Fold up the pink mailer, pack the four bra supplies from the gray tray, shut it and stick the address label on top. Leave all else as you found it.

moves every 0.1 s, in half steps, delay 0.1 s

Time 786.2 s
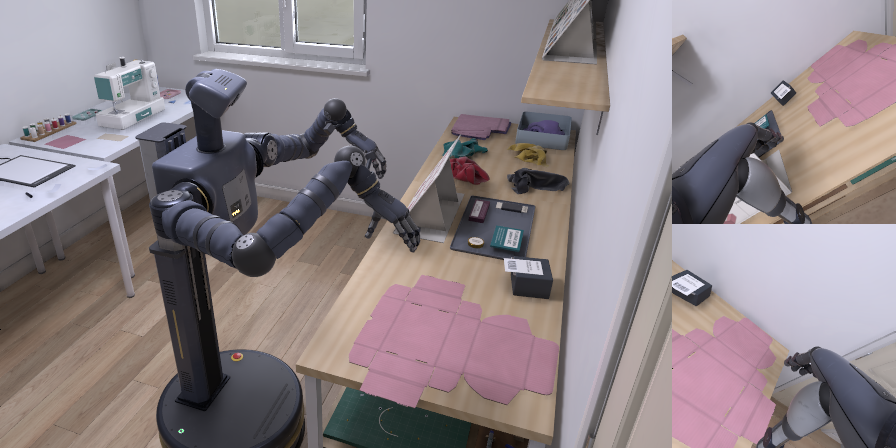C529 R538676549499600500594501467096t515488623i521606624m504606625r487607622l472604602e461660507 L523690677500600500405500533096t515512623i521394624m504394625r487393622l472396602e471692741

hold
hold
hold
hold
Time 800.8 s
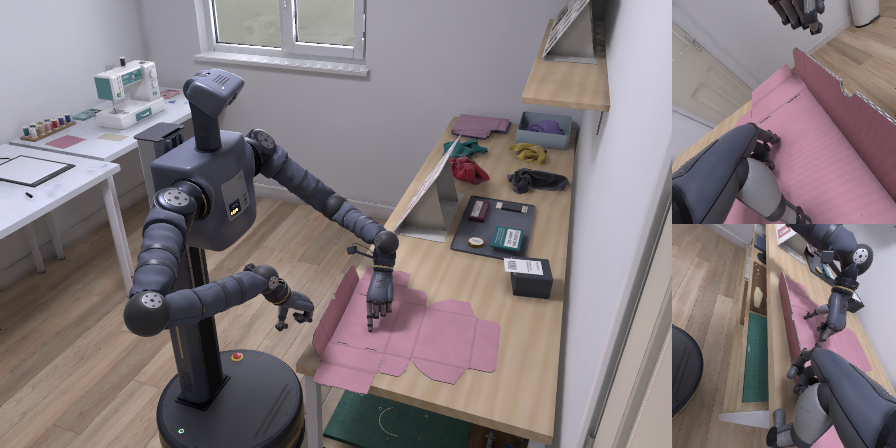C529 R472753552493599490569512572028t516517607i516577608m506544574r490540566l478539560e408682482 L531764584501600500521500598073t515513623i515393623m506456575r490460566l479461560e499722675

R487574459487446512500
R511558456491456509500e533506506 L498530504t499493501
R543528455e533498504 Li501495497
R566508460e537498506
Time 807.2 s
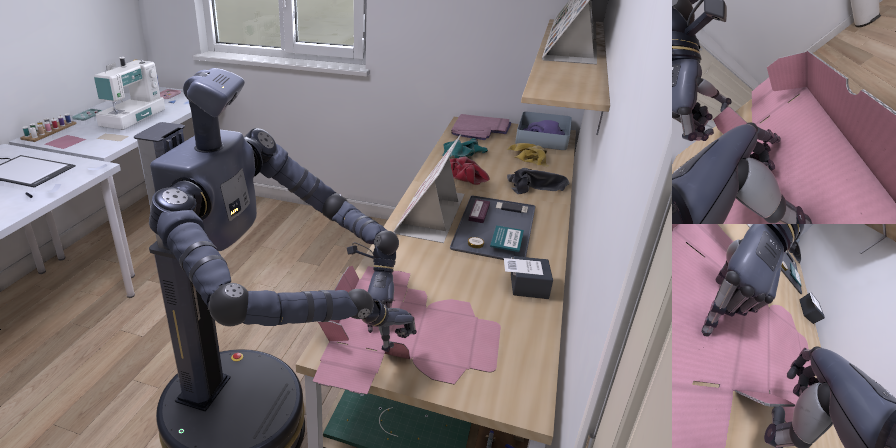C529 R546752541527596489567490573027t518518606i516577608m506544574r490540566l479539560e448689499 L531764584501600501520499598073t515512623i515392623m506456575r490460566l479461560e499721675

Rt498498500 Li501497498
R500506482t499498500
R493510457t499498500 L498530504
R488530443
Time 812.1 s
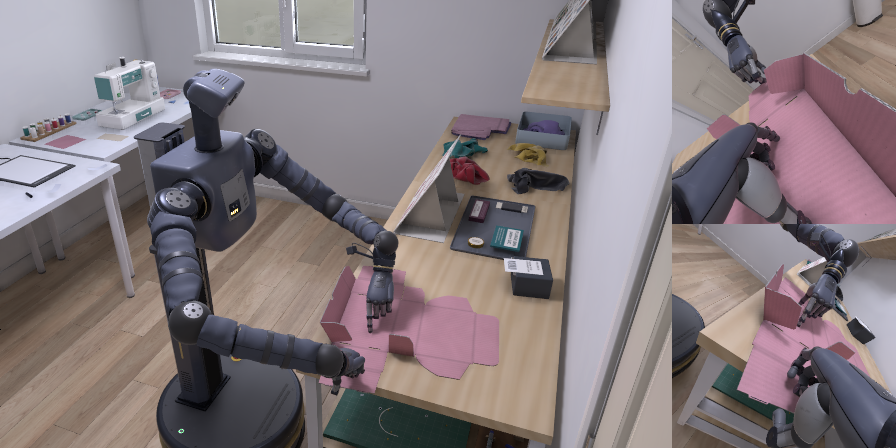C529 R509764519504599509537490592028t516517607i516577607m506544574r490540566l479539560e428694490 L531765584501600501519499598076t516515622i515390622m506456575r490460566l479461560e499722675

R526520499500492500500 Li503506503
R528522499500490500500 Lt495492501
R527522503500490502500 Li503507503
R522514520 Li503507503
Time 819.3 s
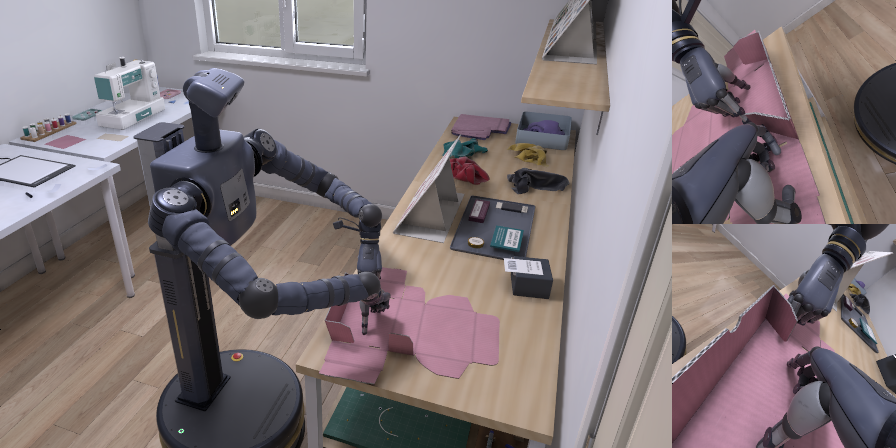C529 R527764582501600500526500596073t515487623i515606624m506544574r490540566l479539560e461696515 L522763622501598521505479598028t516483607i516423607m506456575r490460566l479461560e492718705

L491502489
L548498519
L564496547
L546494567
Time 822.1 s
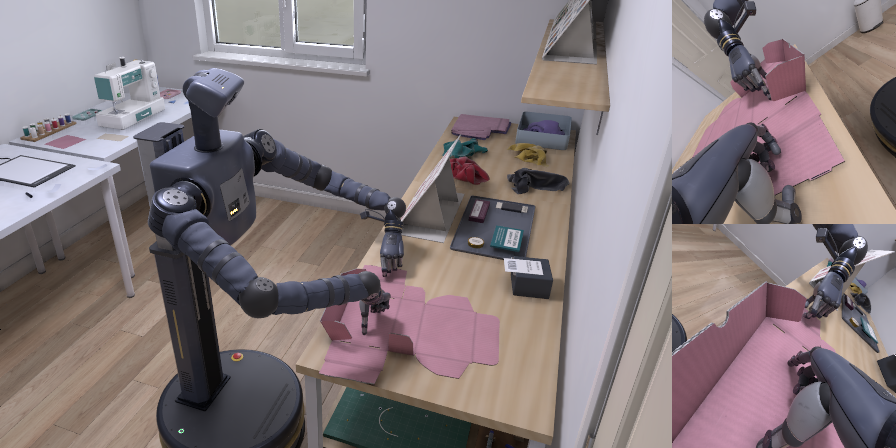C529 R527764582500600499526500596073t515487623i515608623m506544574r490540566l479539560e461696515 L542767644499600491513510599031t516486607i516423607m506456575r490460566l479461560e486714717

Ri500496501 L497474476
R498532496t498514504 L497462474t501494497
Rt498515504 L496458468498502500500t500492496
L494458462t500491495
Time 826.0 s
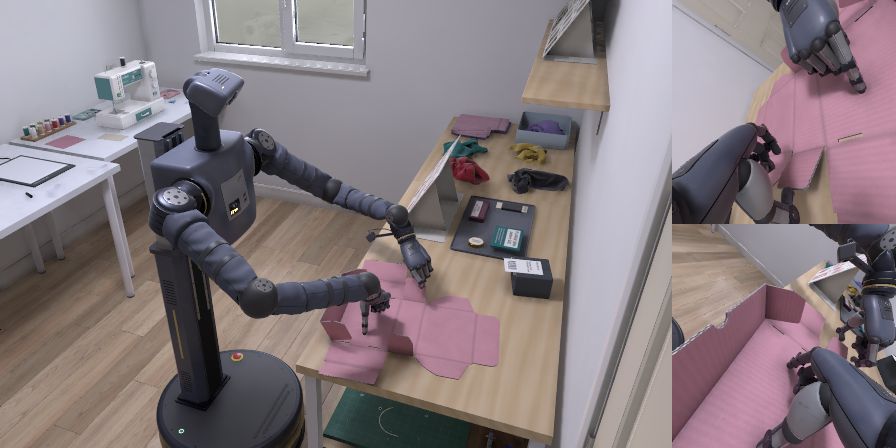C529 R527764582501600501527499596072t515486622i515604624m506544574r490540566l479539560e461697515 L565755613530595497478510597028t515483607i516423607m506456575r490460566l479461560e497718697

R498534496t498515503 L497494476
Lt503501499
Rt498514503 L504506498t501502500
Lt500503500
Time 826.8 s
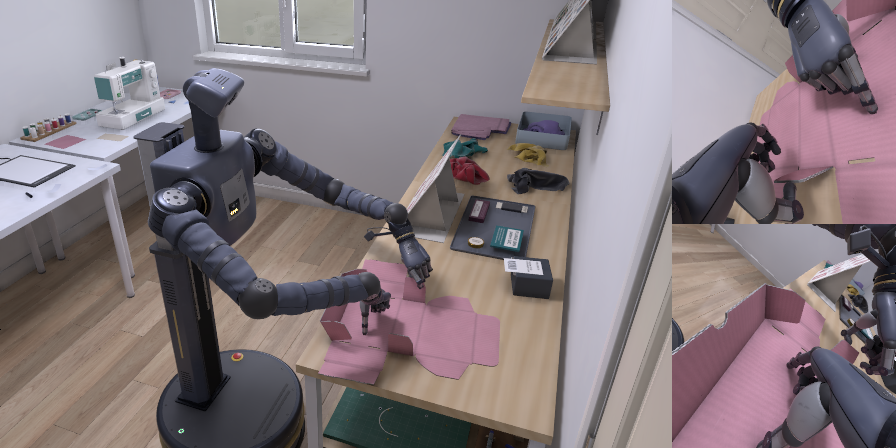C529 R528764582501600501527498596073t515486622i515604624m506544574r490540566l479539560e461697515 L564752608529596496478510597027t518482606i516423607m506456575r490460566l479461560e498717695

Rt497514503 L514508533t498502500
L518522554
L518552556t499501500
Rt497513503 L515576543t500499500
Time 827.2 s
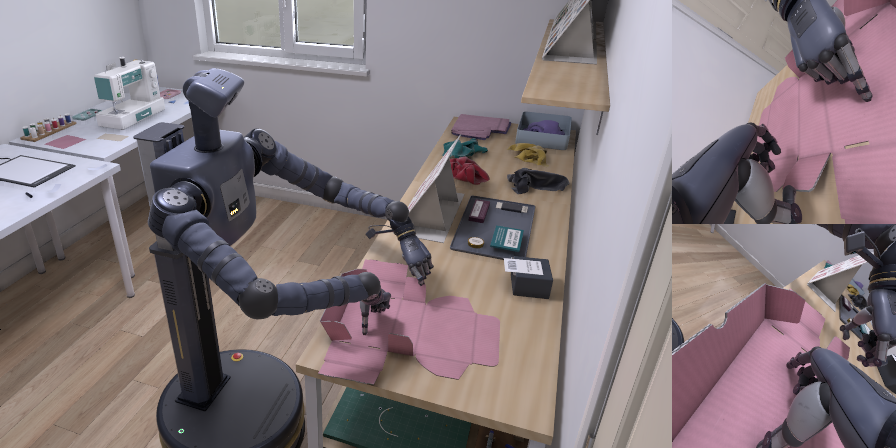C529 R528764582501600501527499596073t515486622i515604624m506544574r490540566l479539560e461697515 L566753615529596496478511597029t516484607i516423607m506456575r490460566l479461560e497717699

L508572517t500499500
L503552494
L497528474
L496510466
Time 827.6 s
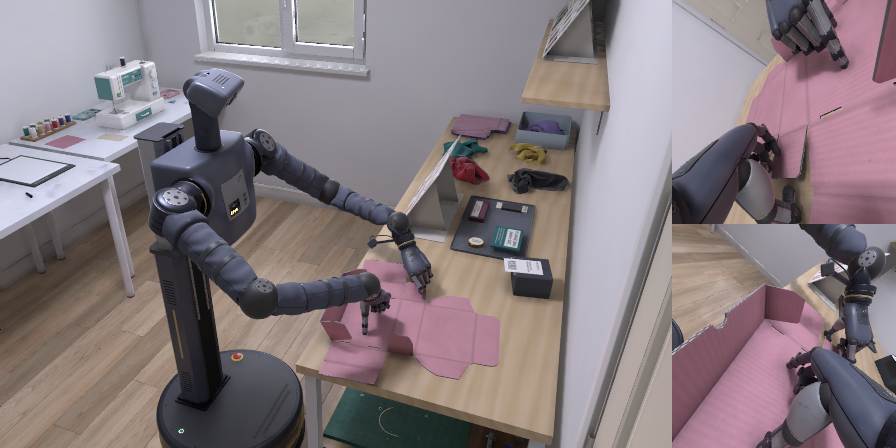C529 R528764582501600501527498596073t515485622i515603624m506544574r490540566l479539560e461697515 L567767619529596496478511597028t516483607i516423607m506456575r490460566l479461560e493720699

Rt497513503 L496498468
Ri502488503 L496488466
R495534494 L496470462
Rt496513503 L491458457t505497498
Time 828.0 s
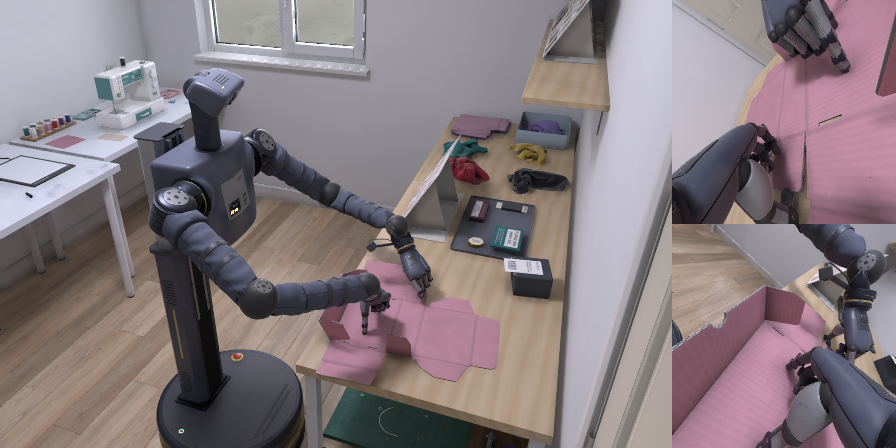C529 R528764582501600502527497596072t516485622i515600625m506544574r490540566l479539560e460697515 L566765615529596497477510597031t511486608i516423607m506456575r490460566l479461560e495720697

Rt496512503 L488456447498500500500t506496498
L486466445498500500500t507496498
R498536498 L485482437494500501500t509497498
L493492440494498501500t506498499
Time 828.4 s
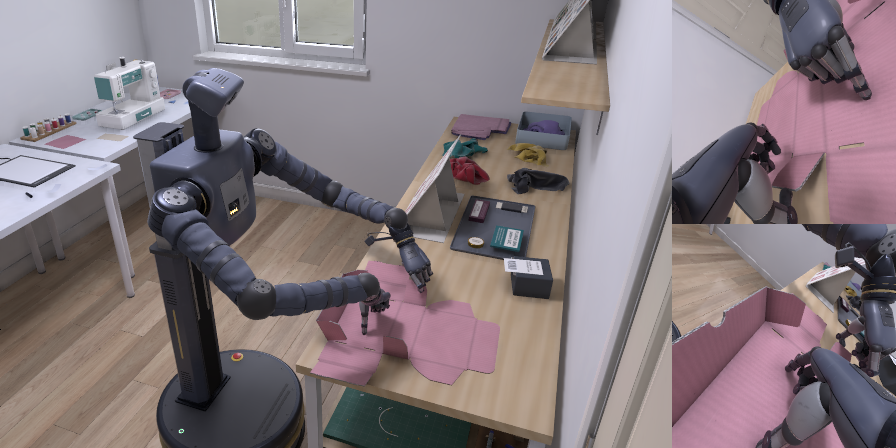C529 R527764582501600503527497596069t516487622i515597626m506544574r490540566l479539560e460697514 L563756605530595495478512597027t516482606i516423607m506456575r490460566l479461560e497720691

Rt495510502 L492498445494500501500
L492510447494500499500t501500500
L492524449494500499500t500501500
Rt495509502i502494501 L495536454494500499500t499501500
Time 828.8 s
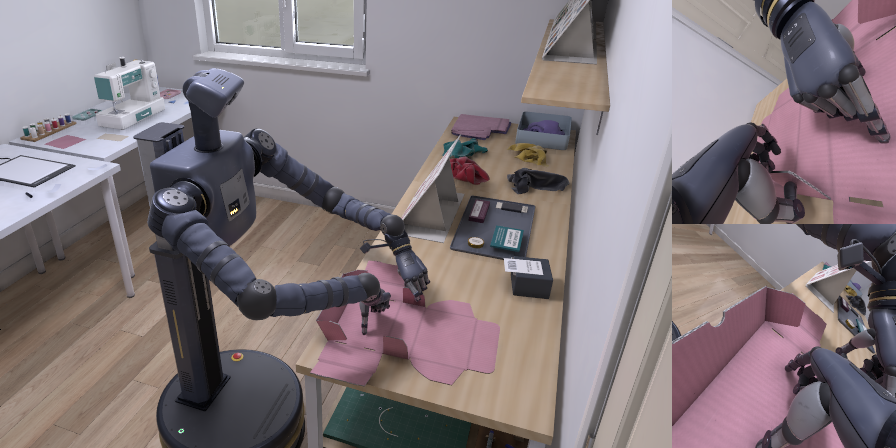C529 R527764582501600503527497596069t516487622i515597626m506544574r490540566l479539560e460697514 L560756593531595491478516596026t520481606i516423607m506456575r490460566l479461560e497722684

L498548462494498499500t498502500
Rt494509501 L500538480t497502500
Rt494509501 L508492517502500500500
L518456552506502501500t498502500
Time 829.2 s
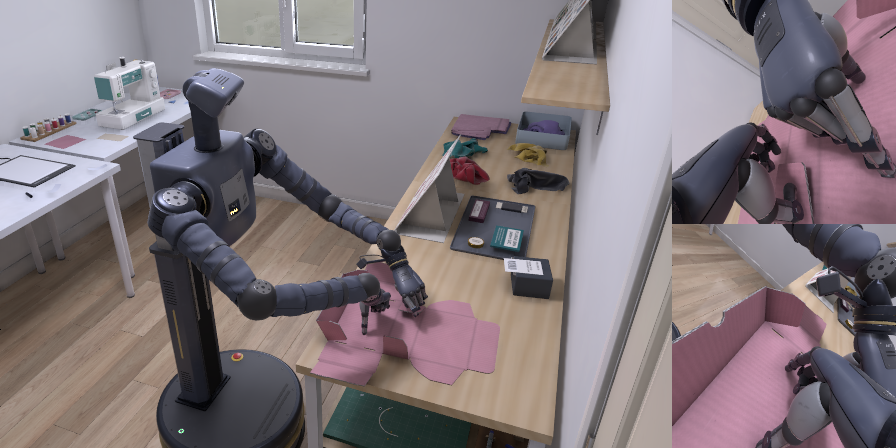C529 R527764582501600503527497596069t516486622i515597626m506544574r490540566l479539560e460697515 L559762586531594488478519596027t518482606i516423607m506456575r490460566l479461560e495725680

Rt494508501 L524460572509506505500
Rt494507501i502493502 L524482572511512507500t499501500
Rt494506501 L524500554511524507500
L522508536509534509500
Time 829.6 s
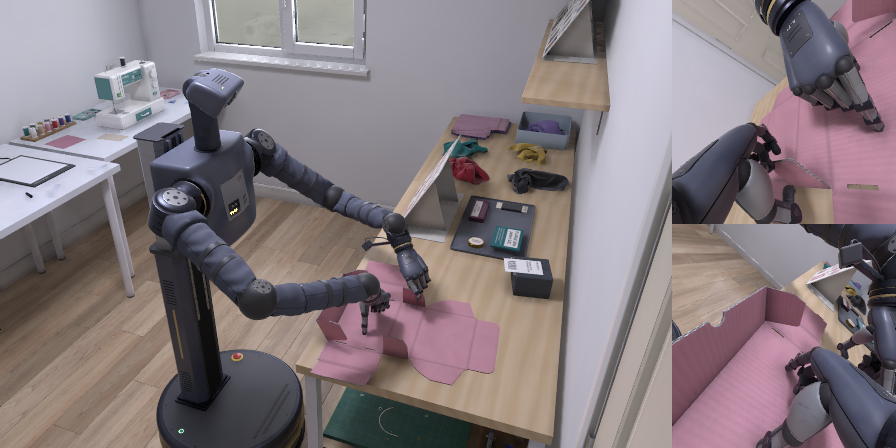C529 R527764582501600502527497596068t515487622i515598626m506544574r490540566l479539560e460697514 L563754601528596493484512598029t516483607i516423607m506456575r490460566l479461560e500718690

Rt494506500 L521512528507536511500
L519514522505532509500
Ri502495501 L513514511503518506500m500500501
L508512501
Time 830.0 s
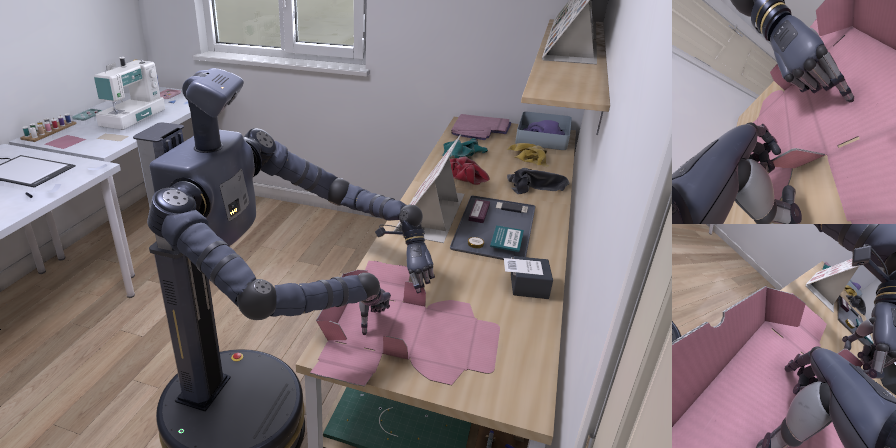C529 R527764582501600502527497596069t515487622i515597626m506544574r490540566l479539560e460697515 L565754607522597491507508599028t516483607i516423607m506456573r490460566l479461560e503714688

L504512498502500502500m500500501
Rt494506501
Lm500500502
hold
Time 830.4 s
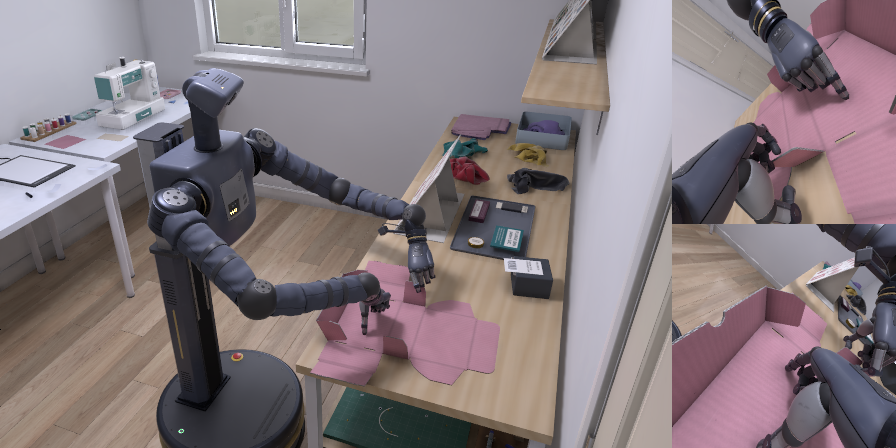C529 R527764582501600502527497596069t515487622i515598626m506544574r490540566l479539560e460697515 L566754607521597491509507599028t516483607i516423607m506457573r490460566l479461560e504713688

hold
Lm500500502
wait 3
Lm500499502
hold
hold
L506512495502502502500t500499500i500501500
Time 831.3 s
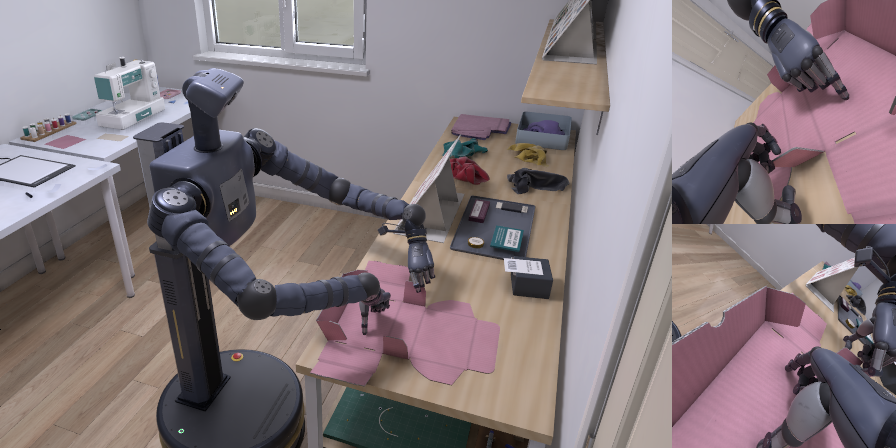C529 R527764582501600502527497596069t515487622i515598626m506544574r490540566l479539560e460697515 L566754607521597491509507599028t516483607i516423607m506457574r490460566l479461560e504713688

L508512481502508502500t501495500i501505500m500500501
L508512467500514502500
L507512473t501495500i501505500m500500501
L505514489i500505501
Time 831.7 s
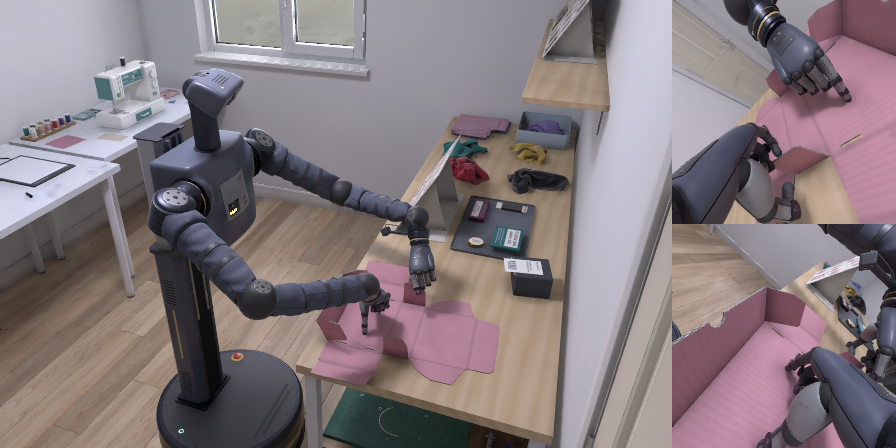C529 R527764582501600502527497596068t515487622i515598626m506544574r490540566l479539560e460697515 L566754603520597489516508598022t517479607i517428607m507457573r490460566l479461560e505712684

L506514499502500502500
Lt500499500i500505500
Lt500497500i501506500
Li501506500
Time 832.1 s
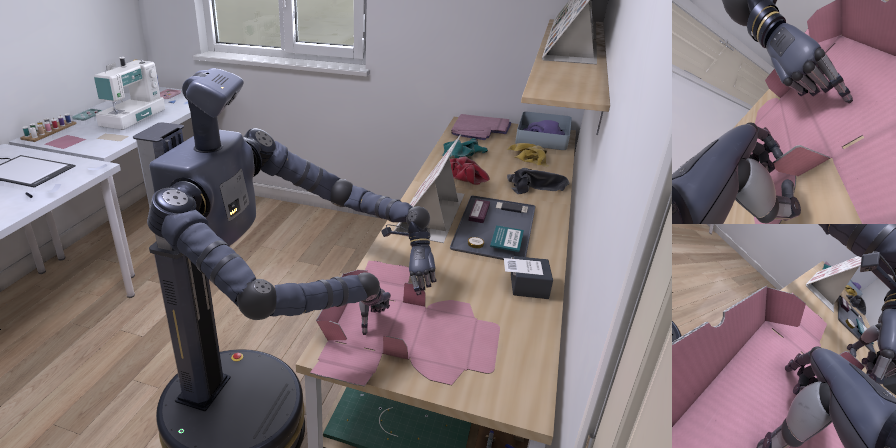C529 R527764582501600502527497596068t515487622i515598626m506544574r490540566l479539560e460697515 L566754603520597490516507598015t517476607i517434608m507457573r490460566l479461560e506712682

Ri503494501 Lt501496500i501505500
Lt501496500i501505500
Lt500496500i500505500
Ri502493502 Lt500496500i500501500
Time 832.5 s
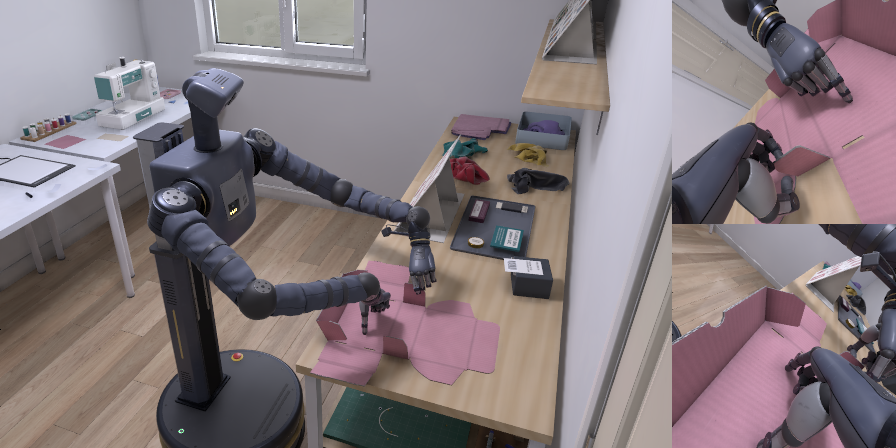C529 R527764582501600502527497596069t515487622i516598625m506544574r490540566l479539560e460697515 L566754603520597490516507598008t518471607i518440609m507457573r490460566l479461560e506712682

Rt495506500 Lt500496499
Lt500496499i500499499
Lt500496499
Rt493506501 Lt500497500
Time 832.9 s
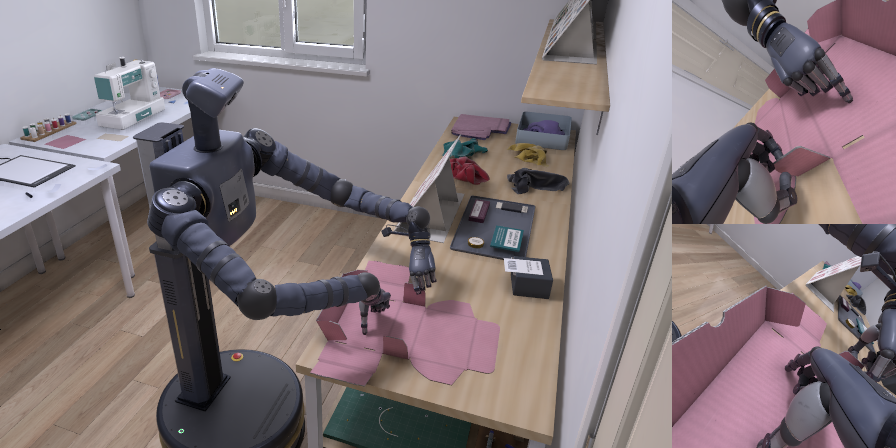C529 R527764582501600502527497596069t515487622i515598626m506544574r490540566l479539560e460697515 L566754603520597490516507598003t517467606i518439608m507457573r490460566l479461560e506712682

Rt494506501 Lt500497501
Rt495506501i502494501 Lt500497500
hold
Ri502495501 Lt500498500
hold
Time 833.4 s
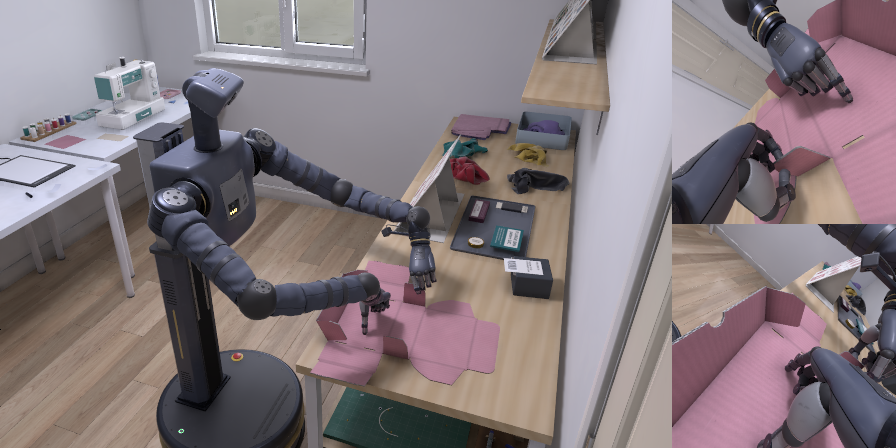C529 R527764582501600502527497596069t514487622i515598626m506544574r490540566l479539560e460697515 L566754603520597490516507598000t518463606i518439608m507457573r490460566l479461560e506712682

Lt500499500
Lt500498500
Rt496505500 L504512498
Lt500498500
Rt496506501i502493502 Lt500497500
Rt496506501 Lt500497500
Lt500499500
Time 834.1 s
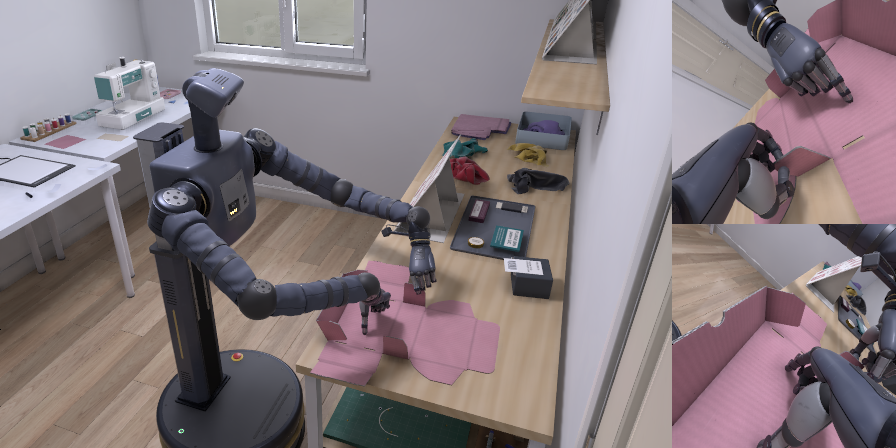C529 R527764582501600502527497596069t515487622i515598626m506544574r490540566l479539560e460697515 L566754603520597490516507598000t518459607i518439608m507457573r490460566l479461560e506712682

Ri502494501 Lt500498498i500505498m500499500r500500499l500500499
Ri502495501 Lt501494495i502509496m500499498r500500497l500500497
Ri502495501 Lt502490493i503513494m500500497
Rt497505500i502495501 Li502511494m500500497r500500497
Lt501490494i501511494m500500497r500500497l501500498
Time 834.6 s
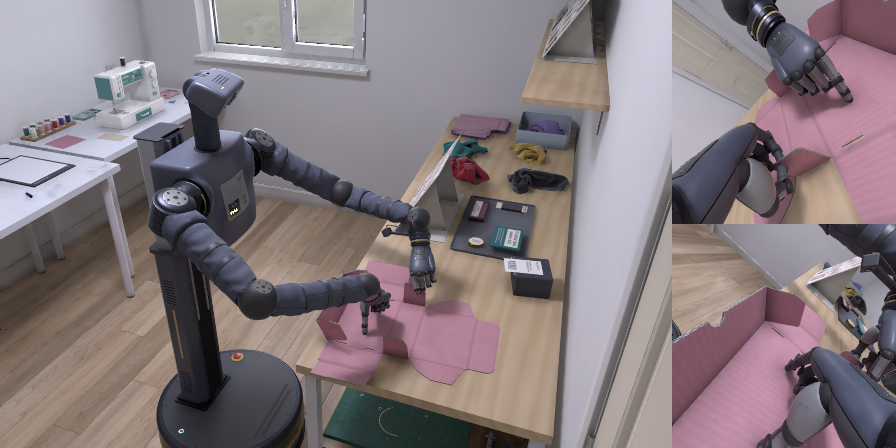C529 R528764582501600502527497596069t515487622i516598626m506544574r490540566l479539560e460697515 L566754602520597490516507598000t518457605i520442607m507457570r490460563l479461557e506712682

Lm500500497l501499498
Lt503490494m500500497r500500497l501499498
Lm500500497r500500497l500500498
Ri501495501 L498504502500500498500
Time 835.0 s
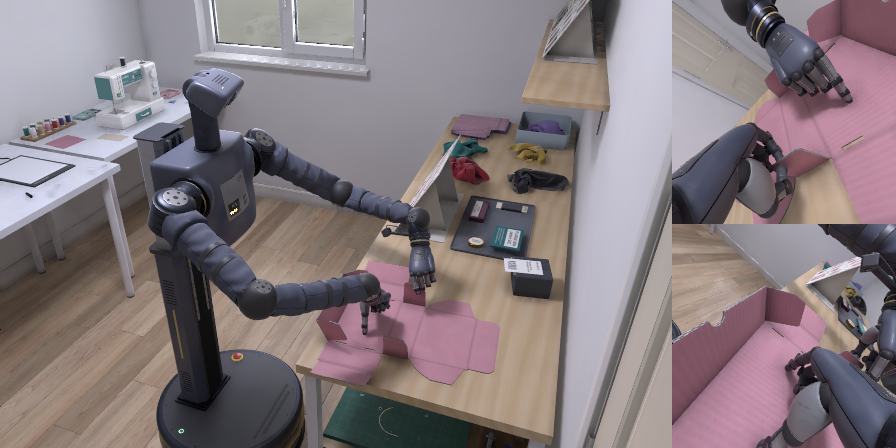C529 R528764582501600502527497596069t515487621i516598626m506544574r490540566l479539560e460697515 L566755602520598490516507598000t517457605i518442607m507457566r491460560l479460555e506712682

L481494506499498492500m500499497r499499497l500500498
Ri501494501 L465488512501498490500
Rt496506501 L457490515499500490500
L453496513499500488500t503489494i502511494m500499499r500499499l500499499
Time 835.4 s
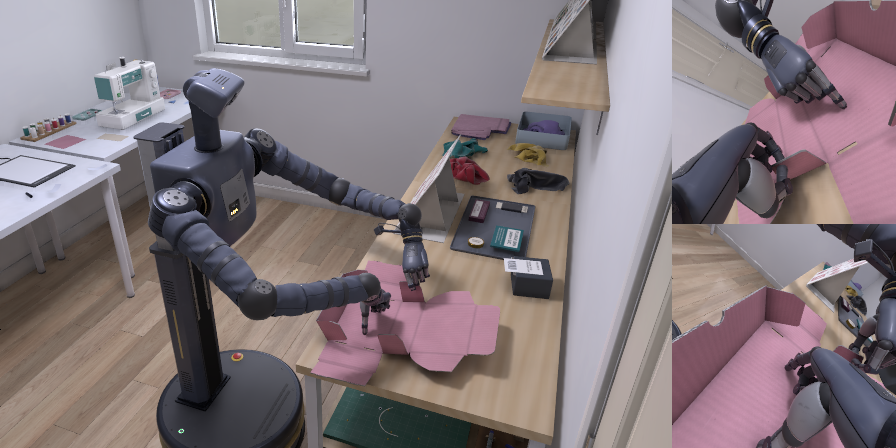C529 R527764582501600502527497596069t515487621i517599625m506544574r490540566l479539560e460697515 L561752604526596489516507599000t517457605i518442607m507456563r490459557l479460552e503714688

L451500512499498488500
Ri498492502 L451508512499498490500
L451518512499500490500i503512493r500498499l500499499
L453528511499500490500
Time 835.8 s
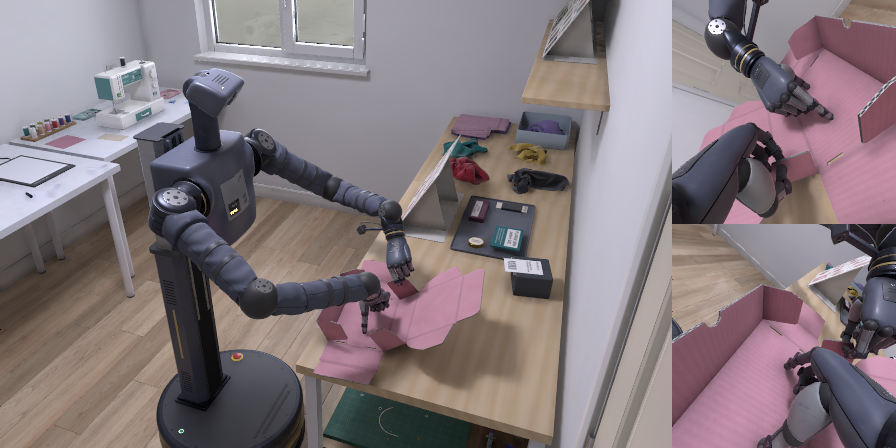C529 R527764582500600502526498597068t515488622i519600626m506544574r490540566l479539560e461697515 L551750607536593488516507599000t516456605i518442608m507455563r490459557l478459552e497716699

Rt497504501i497492502 L457536511499500490500
Ri497492501 L461542508499500492500i495512491
Ri497492501 L465548508501500494500
Ri496495500 L474544503
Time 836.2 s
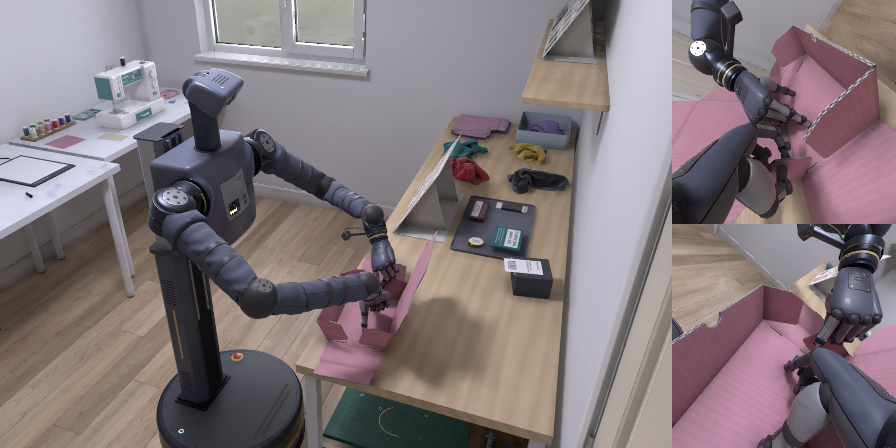C529 R527764583501600502526498597068t514488622i517597626m506544574r490540566l479539560e461697515 L541756610544589486515507599000t516457605i523444608m507454561r490457556l478458551e488720708

Rt499505501i496497500 L490534501t505488494
Ri496499499
Ri496501499
Ri496502499 Lt507487492i499511492
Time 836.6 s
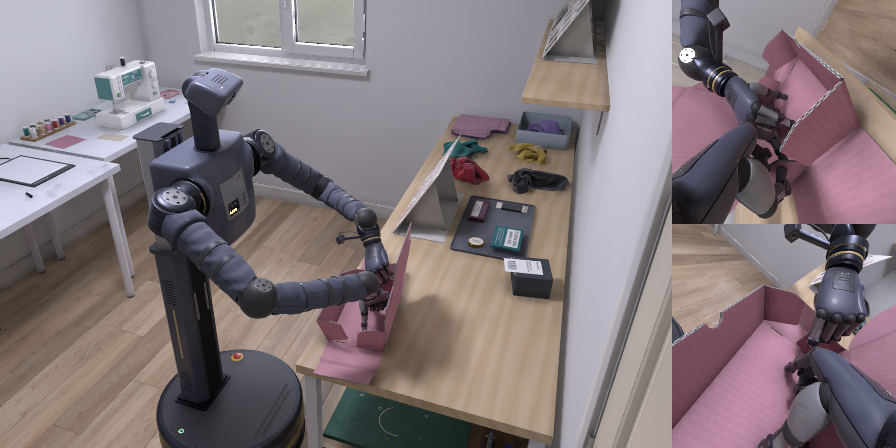C529 R527764583501600501525498597068t513488622i516597626m506544574r490540566l479539560e461697515 L539757610545588487516507599000t515457605i522444608m507454561r490457556l478458551e487720709

Rt500504500i496503498
Rt501504500i497504498
Ri497505498 L508518499500500502500i501510493
Rt502503501i497506498
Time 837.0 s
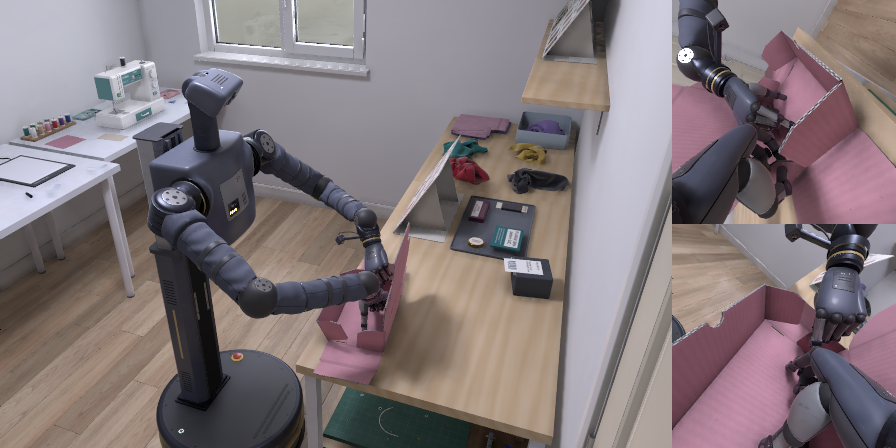C529 R526764582501600501525499597068t513489622i515600626m506544574r490540566l479539560e461697515 L538758610545588486516507598000t516458606i520444608m507454560r490457556l478458551e487720709

Ri497506497
Ri497506497
Rt501503501
Ri499503499
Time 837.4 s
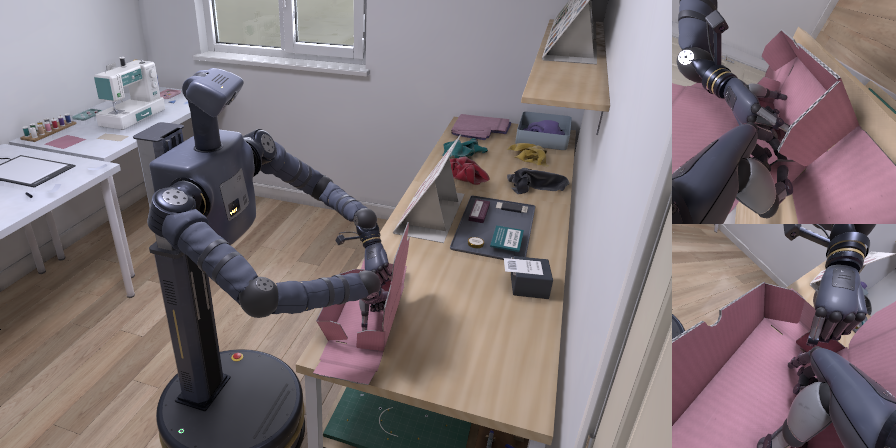C529 R527764582500600499526501597071t515489622i513606623m506544574r490540566l479539560e461697515 L539758610545588486516507598000t517458606i522444607m507454561r490457556l478458551e486720709

Ri500501500
Ri501500500
hold
R495520493i502498500
R487496491504504502500i502497501
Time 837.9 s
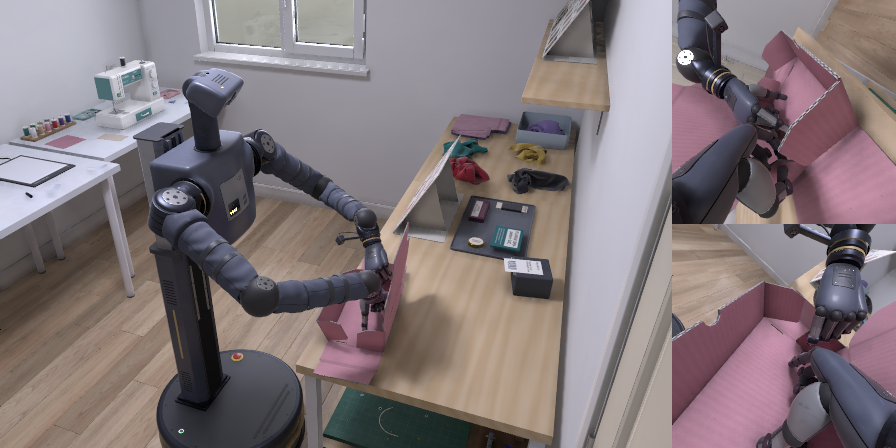C529 R527764582500600499526501597071t515489622i513607622m506544574r490540566l479539560e462696515 L539758610545588486516507598000t517458606i522444607m507454561r490457556l478458551e486720709

R485460492i502494502
R493418495504504500500t501499500i501495502e492456469 Lt506486492i499511493
R495398494504502500500t500497501i500500501e495446470
R490402485506500499500t500497500i500503500e486452467
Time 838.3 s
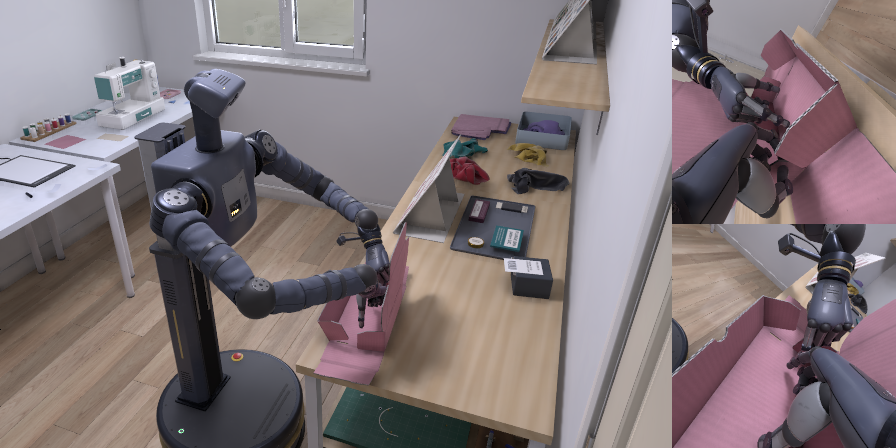C529 R525752581500600500529500596067t515491623i515602624m506544574r490540566l479539560e459688509 L540758610545588486516507598000t518458606i524445608m507454561r490457556l478458551e487720709

R478422462508498499500t500498500 L500512498t505486492i497512491
R460450432514496496500
R448474413518496496500 Lt505486490
R445484408520496496500 Lt505486491i501509494
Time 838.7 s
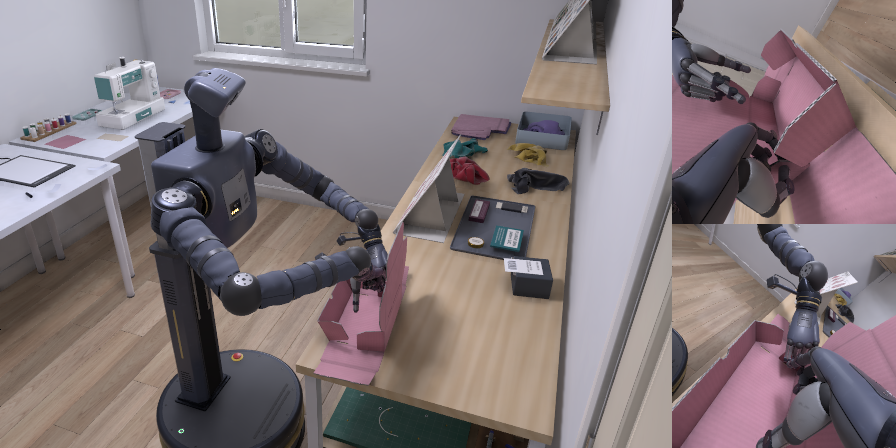C529 R520737573502600506527493596072t515488623i515605624m506544574r490540566l479539560e451684500 L539758610545588486516507598000t519458607i519444608m507454561r490457556l478458551e486720709

R457490426516496498500
R480496466e463498480
R497502494
hold
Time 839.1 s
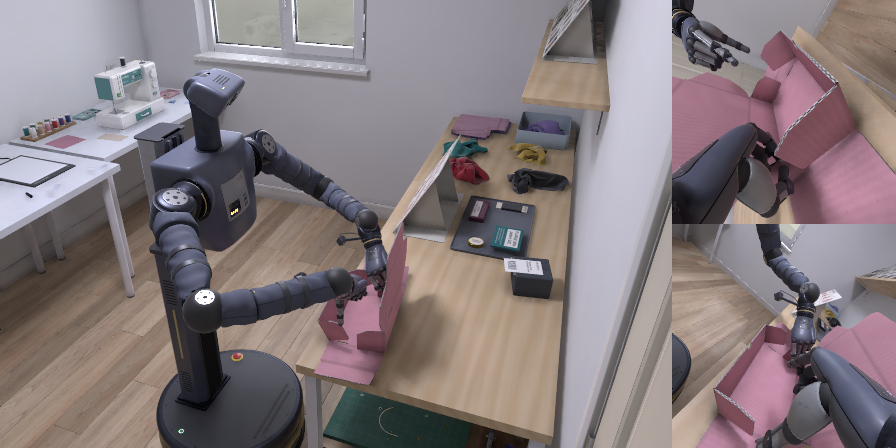C529 R510734558505598517525482595072t515488623i515605624m506544574r490540566l479539560e436686491 L539758610545588486516507598000t518458607i519444608m507454561r490457556l478458551e487720709

hold
hold
hold
R500500502
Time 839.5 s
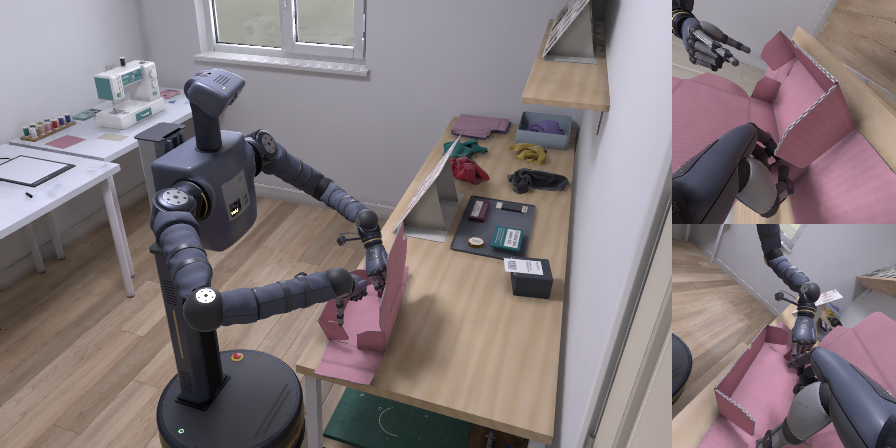C529 R510735558504598517525483595072t515488623i515605624m506544574r490540566l479539560e436686491 L539758610545588486516507598000t518458607i519444608m507454561r490457556l478458551e487720709

Lt506485490i502509495
hold
R502500500
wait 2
Rt510506502i501505498m500499503
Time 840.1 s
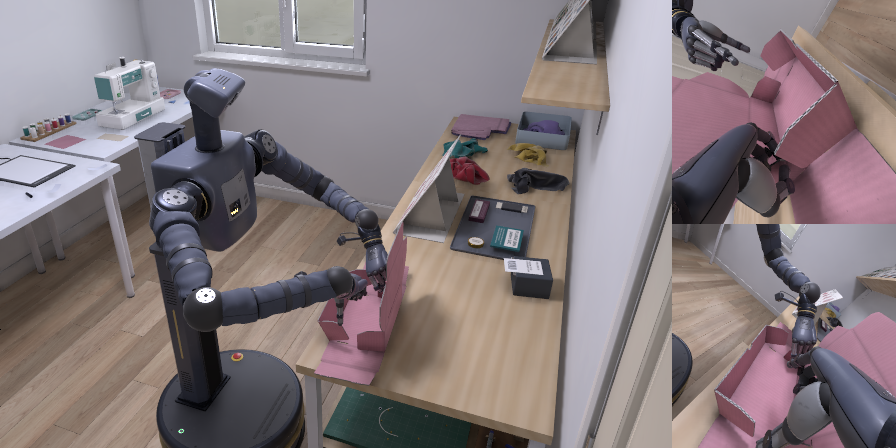C529 R510734559504598517525483595072t515488623i515605624m506544574r490540566l479539560e436686491 L539758610545588486516507598000t519458607i519444608m507454561r490457556l478458551e487720709

Rt541531500i504515493m499503522r500499511l500499503
Rt558561485i508531481m498541549r498516541l498503523
Rt546585464i509531478m498594535r493563552l490532543
Rt504587453i508526478m499600506r493598524l482576528
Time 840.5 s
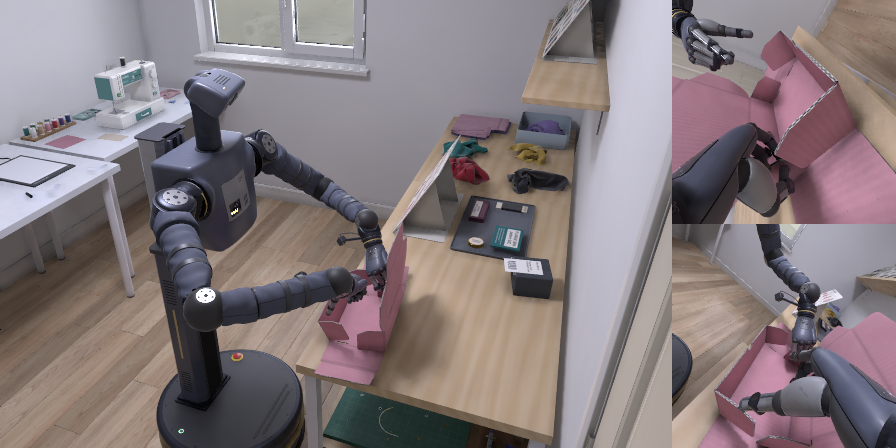C529 R510734559504598517525483595051t567528618i521626613m505562615r489544595l477538574e436686491 L539758610545588486516507598000t519458607i519444608m507454561r490457556l478458551e487720709

Ri504511489r495588490l483579502
Rt479528484i502505494
Rt489508496i501502497m501509491
R500502500t493504499r500504495l499504495
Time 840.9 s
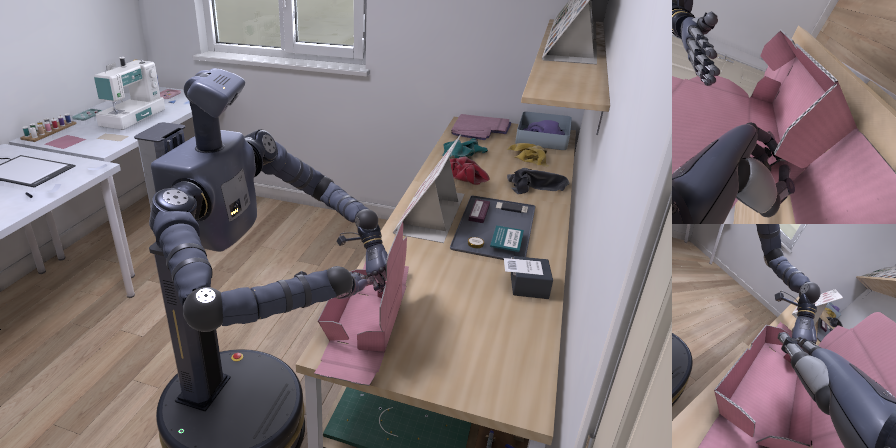C529 R510734559504598517525483595030t559601576i526643598m504649606r483643600l461621588e436686491 L539758610545588486516507598000t519458607i519444608m507454561r490457556l478458551e487720709

R492518497510500501500i500501499
R481536494523502503500
R475546493529504505500t499501499l500501499
R473550493529504507500t501500499
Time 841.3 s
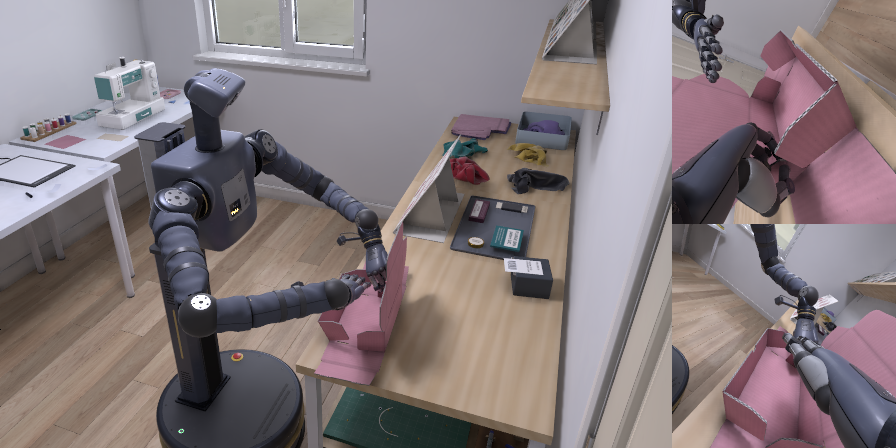C529 R506740558502595530526470592030t555604575i527644597m505653602r483644597l460622585e431692490 L539758610545588486516507598000t519458607i519444608m507454561r490457556l478458551e487720709

R475554495529502507500
R479560496527502505500t500500499
R488566497519502504500e489538513
R500568496
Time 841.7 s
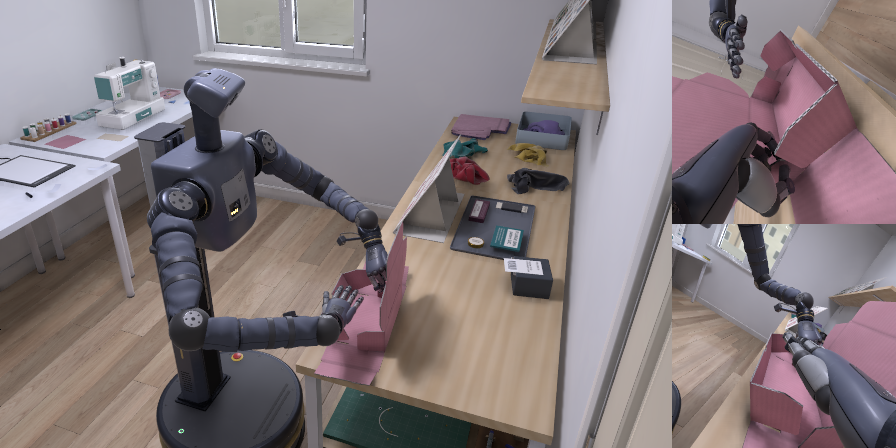C529 R501753558500588548529454584029t555604574i527644597m505653602r483644597l460623585e426702492 L539758610545588486516507598000t519458607i519444608m507454561r490457556l478458551e487720709

R516554498502500500500
R528536499
R536526498
R538522500
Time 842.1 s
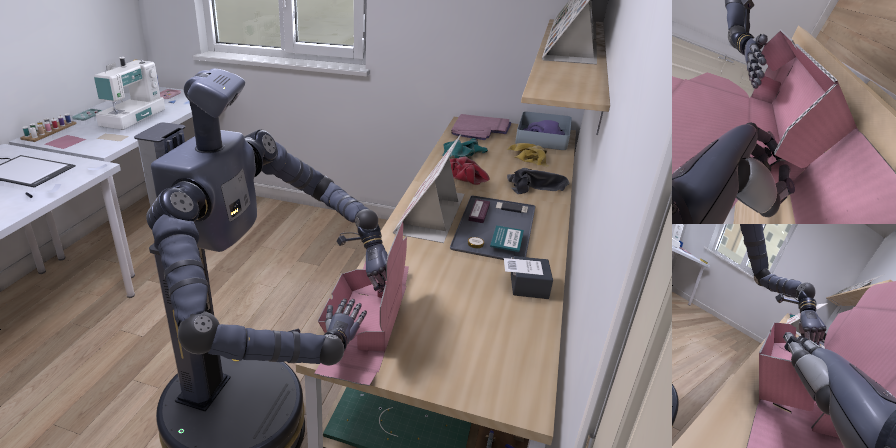C529 R506762557500587549529453583029t556604574i527644597m505653602r483644597l460623585e431707497 L539758610545588486516507598000t519458607i519444608m507454561r490457556l478458551e487720709

R536520502
R535522506t500500501
R530520517
R521516528t500500502
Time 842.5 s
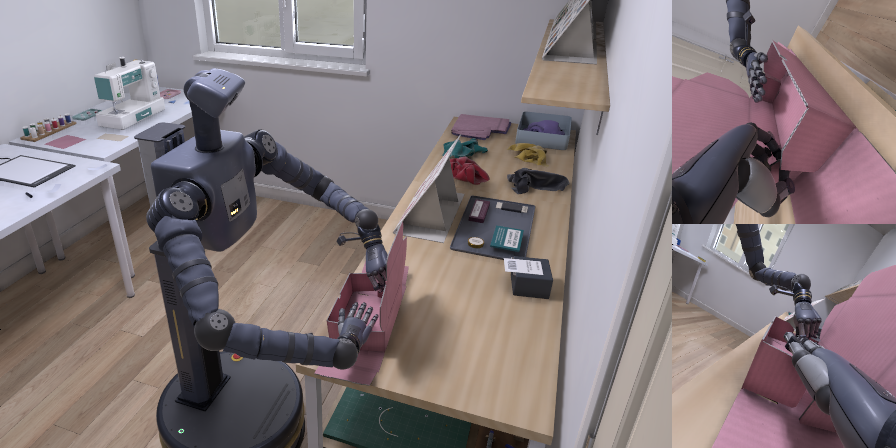C529 R514765559499587549529453583029t555604574i527644597m505653602r483644597l460623585e438709503 L539758610545588486516507598000t519458607i519444608m507454561r490457556l478458551e487720709

R516512536t501499501e520504516
R512510539t501499501e518502514 Lt504485490
R509514529t502499501
R504518514t499500501
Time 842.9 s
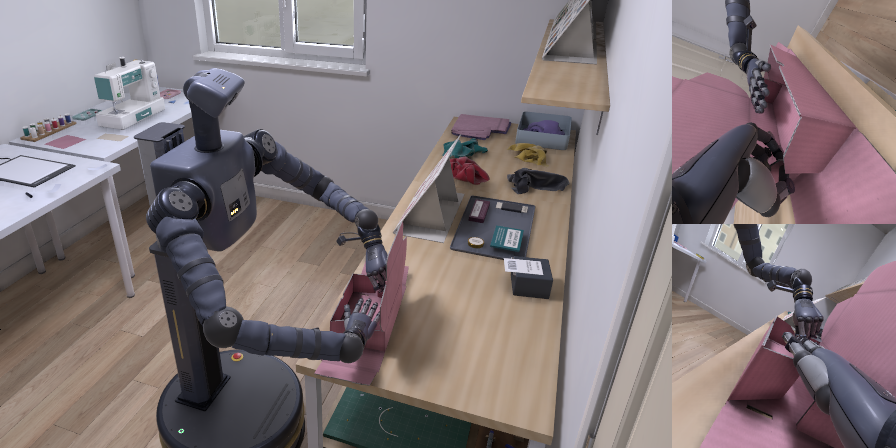C529 R517766565501587549529453583030t557603574i527644597m505653602r483644597l460623585e441710505 L539758610545588486516507598000t519458607i519444608m507454561r490457556l478458551e487720709

R500524502t499500501
R498528500t498500501
R496528498t498500501
Rt500500501
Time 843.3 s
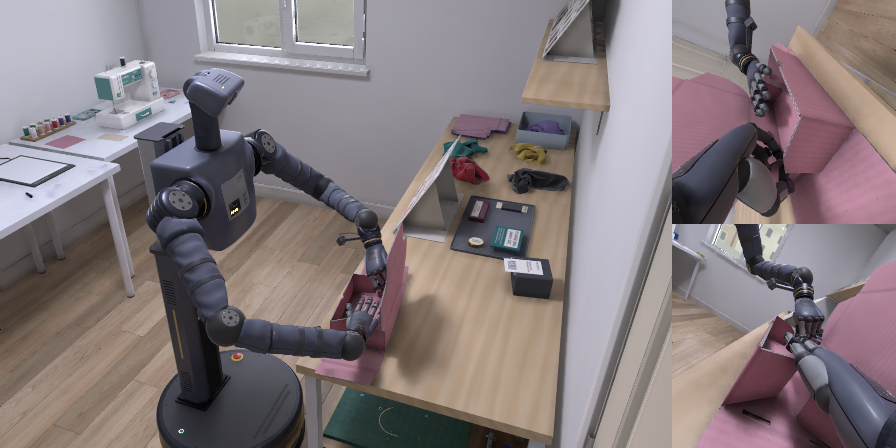C529 R518766566501588548529454584028t553605574i527644597m505653602r483644597l460623585e442710506 L539758610545588486516507598000t519457607i519444608m507454562r490457556l478458551e487720709

Rt502499501
Rt503498501
Rt500499501
Rt503498501 Lt504487490i501509495
